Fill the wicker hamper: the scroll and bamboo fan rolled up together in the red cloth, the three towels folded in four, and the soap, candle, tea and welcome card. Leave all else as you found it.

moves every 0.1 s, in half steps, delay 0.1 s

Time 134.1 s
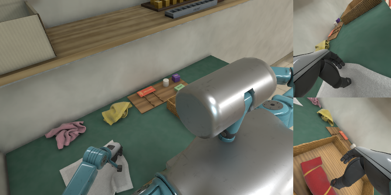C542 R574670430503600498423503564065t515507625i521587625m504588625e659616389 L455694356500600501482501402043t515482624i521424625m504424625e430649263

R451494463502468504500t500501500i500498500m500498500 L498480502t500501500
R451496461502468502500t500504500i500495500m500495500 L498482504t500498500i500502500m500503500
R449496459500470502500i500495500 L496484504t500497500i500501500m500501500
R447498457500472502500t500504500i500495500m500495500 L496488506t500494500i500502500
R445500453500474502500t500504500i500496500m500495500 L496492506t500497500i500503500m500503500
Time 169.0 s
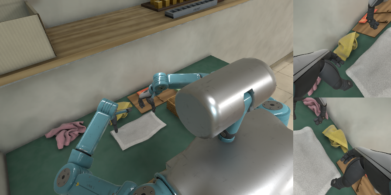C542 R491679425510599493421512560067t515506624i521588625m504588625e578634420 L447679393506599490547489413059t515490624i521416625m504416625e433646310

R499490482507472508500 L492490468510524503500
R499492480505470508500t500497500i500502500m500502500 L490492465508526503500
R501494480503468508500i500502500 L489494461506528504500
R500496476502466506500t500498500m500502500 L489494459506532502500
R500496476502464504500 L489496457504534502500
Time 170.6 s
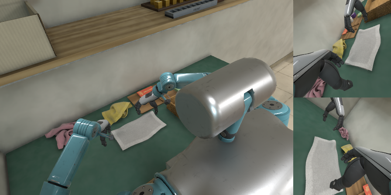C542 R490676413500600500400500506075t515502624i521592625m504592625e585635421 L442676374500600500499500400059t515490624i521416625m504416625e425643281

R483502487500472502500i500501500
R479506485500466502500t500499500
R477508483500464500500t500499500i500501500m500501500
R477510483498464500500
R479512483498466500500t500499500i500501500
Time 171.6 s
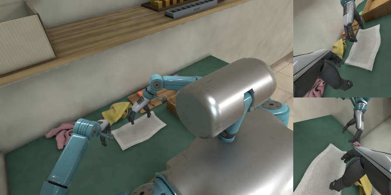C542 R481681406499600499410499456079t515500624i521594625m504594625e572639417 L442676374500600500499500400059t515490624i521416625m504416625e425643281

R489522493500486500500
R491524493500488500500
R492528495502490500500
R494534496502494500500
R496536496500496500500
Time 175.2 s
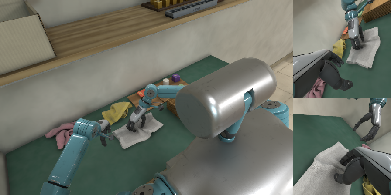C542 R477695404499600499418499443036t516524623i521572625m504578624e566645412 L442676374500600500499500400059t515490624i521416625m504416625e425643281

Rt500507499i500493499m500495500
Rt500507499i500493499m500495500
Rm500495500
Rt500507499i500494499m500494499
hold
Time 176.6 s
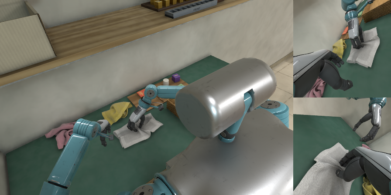C542 R477695403499600499418498443015t516536623i521564625m504568625e566646412 L442676374500600500499500400059t515490624i521416625m504416625e425643281

Rt500506498
Ri500491498m500495499
hold
Rt501506498
Rm501495499
Rt501507498
hold
hold
Ri500491497
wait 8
R504502504
Rt500506499i499492498
R504500504t499500500i499497499m500498499
R504498502t499492501i500503500m500501500e504492506
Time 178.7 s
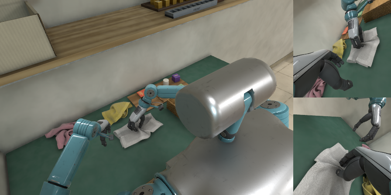C542 R477695404499600499418499443013t516537623i521562625m505566625e566645412 L442676374500600500499500400059t515490624i521416625m504416625e425643281

R504496502t499483501i500511500m500508500e504490506
R502496502t500490501i500505500m500501500
Rt500488501i500509500m499505500
R498498500t500491501i500508500m499507500
Rt500493500i500507500m500507500
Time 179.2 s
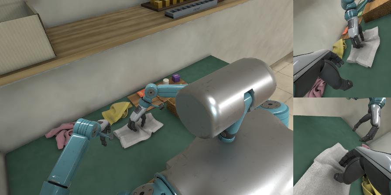C542 R477694404499600499418499443038t515520624i521573625m504573625e566644413 L442676374500600500499500400059t515490624i521416625m504416625e425643281

hold
Rm500501500
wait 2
R502496498t500498500i500502500m500501500 L500500504500504500500t500501500i500499500m500499500
R504490498t500497500i500503500m500503500 L503500508500508500500t500502500i500498500m500498500
R506482496t500494500i500506500m500506500 L505502516500514500500t500503500i500497500m500497500
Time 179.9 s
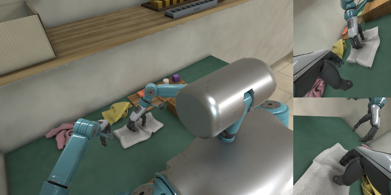C542 R477694404499600499418499443047t515516624i521578625m504578625e567644413 L442676375500600500498500400060t515491624i521416625m504416625e425643282

R506476494t500498500i500502500m500502500 L507502522500520500500i500498500
R508474493t500494500i500506500m500506500 L510502527500526500500t500503500i500497500m500497500
R510474493t500498500i500502500m500502500 L514504533500530500500
R511478491t500493500i500507500m500507500 L516504537500530500500t500503500i500497500m500497500
R511484489t500498500i500501500m500502500 L518504537500530500500
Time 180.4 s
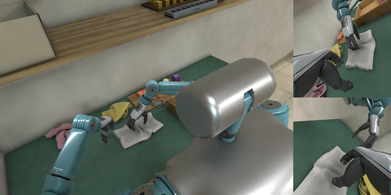C542 R479687402499600499418499443059t515510624i521584625m504584625e569641415 L445676382500600500476500403067t515494624i521412625m504412625e427644291

R513490489t500493500i500506500m500506500 L520504537500532500500t500503500i500497500m501497500
R515492489t500498500i500502500m500502500 L523504541500534500500
R515492489t500493500i500507500m500507500 L525506542500534500500t500503500i500497500m500497500
R515494489t500498500i500502500m500502500 L527506542500534502500
R515494489t500493500i500507500m500507500 L527506542500532502500t500503500i500498500m500498500
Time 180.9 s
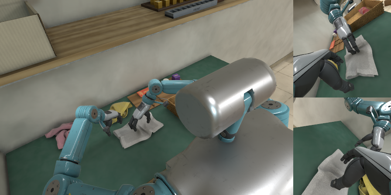C542 R483685399499600499418499443070t515504624i521590626m504590625e572641416 L450678391500600500451500413074t515497624i521408626m504408625e430645302

R515496489t500497500i500502500m500502500 L529506544500530500500m500498500
R513496491t500493500i500507500m500507500 L533508546500530500500
R514498493 L535510546502528500500
R512498495 L539514546502526500500
R508500495 L539518546500522500500
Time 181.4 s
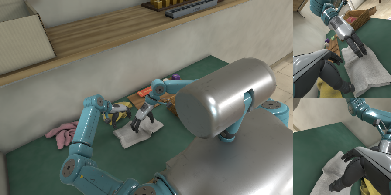C542 R487684397499600499418499443089t515495624i521599626m504599625e577641417 L459680404500600500427500432079t515500624i521407626m504406625e439644322

R506500498 L541526543500518500500
L536532536502514500500
R502500500 L530528526502510500500
L519520519
L511510509
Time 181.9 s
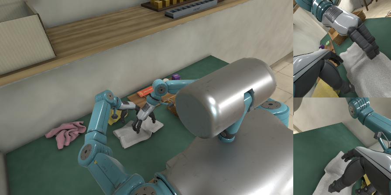C542 R488683396499600499418499443090t515495624i521599626m504599625e577641418 L468687414501600500418501443079t515500624i521407626m504406625e449644333

hold
L500500500
hold
hold
L500504500
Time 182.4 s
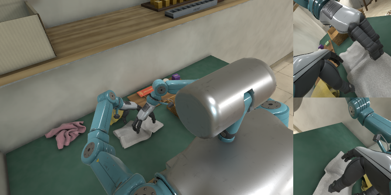C542 R488683396499600499418499443090t515495624i521599626m504599625e577641418 L469688415501600501418501443079t515500624i521407626m504406625e449644333

L500508500e498496500
L498514498
L496518498
L498522498
L500520498500502500500
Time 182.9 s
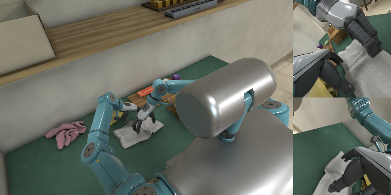C542 R488683396499600499418499443090t515495624i521599626m504599625e577641418 L469691414501600501418501443079t515500624i521407626m504406625e449645332

L500520498
L500520498
L500516500
L500512500
hold
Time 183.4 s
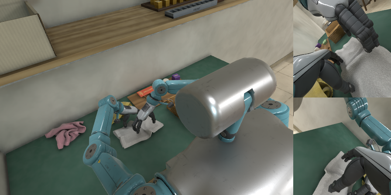C542 R488683396499600499418499443090t515495624i521599626m504599625e577641418 L469696414501600501417501444079t515501624i521406626m504406625e450646332

hold
Lt500499500
Lt500494501i500503500m500502500
Lt500488501i499507501m500504500
Lt501484501i499509501m500505500
Lm500504500
Lt501488500i500508500m500504500
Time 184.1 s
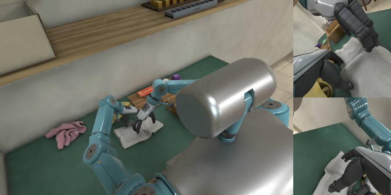C542 R488683396499600499418499443090t515495624i521599626m504599625e577641418 L469695414501600501417501444068t515493625i521410626m504410625e450646332

Lt501490499i500507500m500504500
Lt500491499i500507500m500504500
Lt500490499i500508500m500505500
Lt500493499i500508499m500505500
R500500500 Lt500496499i500506499
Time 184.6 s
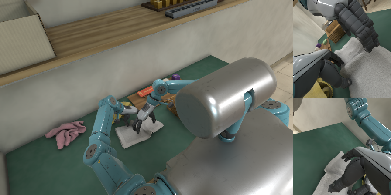C542 R488683396499600499418499443090t515495624i521599626m504599625e577641418 L469695414501600501417501444051t515483624i521417626m504416625e450646332

Lt500499500i500503500m500502500
Lt500505500i500499500m500499500
Lt500507500i500497500
Lt500508500
Lt500508500i500496500m500499500
Lt500507500m500499500
Lt500507500
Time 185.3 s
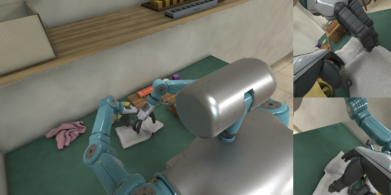C542 R488683396499600499418499443090t515495624i521599626m504599625e577641418 L469696414501600501417501444056t515488624i521417625m504416625e450647332

Lt500504500i501499500m500501500
Lt500502501
Lt500498501i500502500m500503500
Lt500496500m500501500
Lt500491500i500505500m500502500
Lt501486498i500508499m500503499
Lt501485498i500509499m500504499
Lt501487498i500509499m500505499
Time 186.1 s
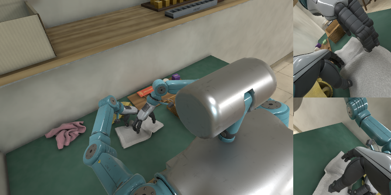C542 R488683396499600499418499443090t515495624i521599626m504599625e577641418 L469695414501600501417501444052t515486625i521420625m504418625e450646332

Lt501490499i500509500m500506500
Lt500492499i500508499m500505500
Lt500493499i500508499m500505500
Lt500494499i500507499m500505500
Li500506500
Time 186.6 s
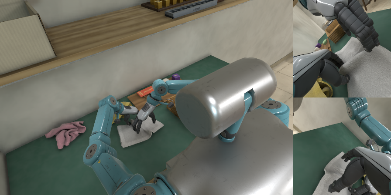C542 R488683396499600499418499443090t515495624i521599626m504599625e577641418 L469696414501600501417501444030t516473623i521429624m504426624e450647332

Lt500495500i500505500m500504500
Li500505499m500504499
Li500505499m500504500
Lt500496499i500506499m500504500
Lt500494499i500506499m500503500
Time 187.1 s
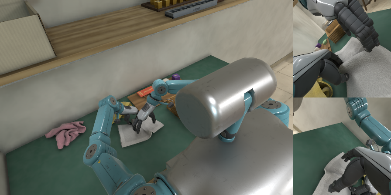C542 R488683396499600499418499443090t515495624i521599626m504599625e577641418 L469696414501600501417501444020t516469623i521434624m504432624e450647332

Li499506499m500503500
Lt500494499i499506499m500503500
Lt500494499i499507499
Lt500494498m500503499
Lt500494498i500507498m500504499
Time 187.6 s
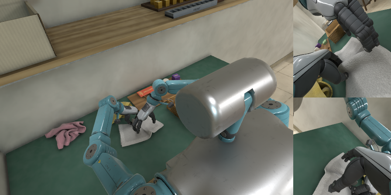C542 R488683396499600499418499443090t515495624i521599626m504599625e577641418 L469696414501600501417501444012t516464623i521437625m504436625e450647332

Li500507498
hold
Lt500495499
hold
hold
Lt500494498i500508498m500502500
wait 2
Lt500494498
Li499508498
hold
Lm500502500
Lt500493498
Li500509497
Lt501491497i500510497m500502499
L496500500t501488496i500512496m500503498
L496496500
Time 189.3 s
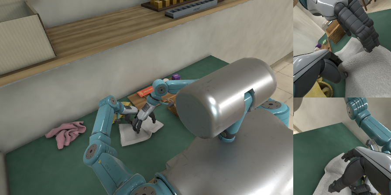C542 R488683396499600499418499443090t515495624i521599626m504599625e577641418 L469695414501600501417501444007t516462622i521439625m504441624e450646332

L498488500
L498482500
L498476502m500502500
L498472502t501488496
L500468502
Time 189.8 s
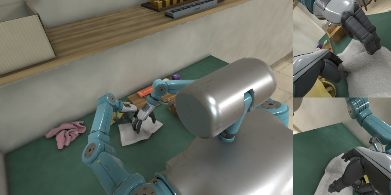C542 R488683396499600499418499443090t515495624i521599626m504599625e577641418 L468690414501600501417501443005t516461622i521439625m504442624e450644333

L500470502i499512496m500503499
L498474502
L498478500
L500484500
L500488500t501487495
